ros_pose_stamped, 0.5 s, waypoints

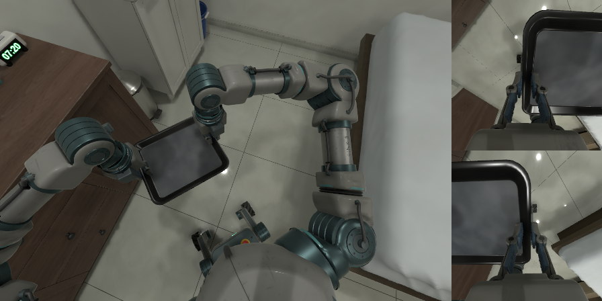R 477 -115 873, -1 1 -100, 0 -100 -1, 15. L 480 110 872, 0 -1 -100, -1 -100 1, 16. Base. Camera 256 -31 1370, 31 -18 -93, -51 -86 0
right_pose: {position: {x: 0.4775, y: -0.1151, z: 0.8735}, orientation: {x: -1.000, y: 0.000, z: 0.006, w: 0.006}}
right_gripper: {position: 0.0148}
left_pose: {position: {x: 0.4797, y: 0.1105, z: 0.8723}, orientation: {x: 1.000, y: -0.003, z: -0.001, w: 0.003}}
left_gripper: {position: 0.0159}
base: {forward: 0.0000, left: 0.0000, turn_left: 0.000}

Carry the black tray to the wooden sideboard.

right_pose: {position: {x: 0.4760, y: -0.1136, z: 0.8741}, orientation: {x: -1.000, y: -0.005, z: 0.006, w: 0.000}}
right_gripper: {position: 0.0073}
left_pose: {position: {x: 0.4794, y: 0.1109, z: 0.8730}, orientation: {x: 1.000, y: 0.002, z: 0.000, w: -0.003}}
left_gripper: {position: 0.0078}
base: {forward: 0.1377, left: -0.0503, turn_left: 0.289}
